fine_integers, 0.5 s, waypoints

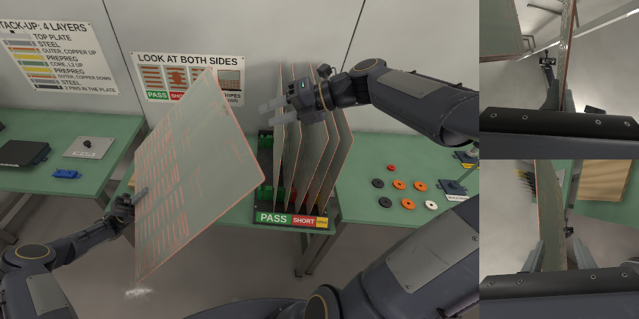R 495 -203 574, 38 78 -51, 5 -56 -83, 45. L 541 166 307, 4 -73 68, -4 68 73, 2. Base. Head -14 47. Camera 51 -19 924, 66 -16 -73, -24 -97 0
49523,-20341,57385,-21262,1708,-4468,4548,54079,16622,30721,8189,259,555,152,0,0,0,-2419,8191

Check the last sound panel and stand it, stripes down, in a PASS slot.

52549,-11740,57382,-22602,1970,-5690,4548,54052,16621,30948,7910,253,557,35,3,-4,1,-2408,8183
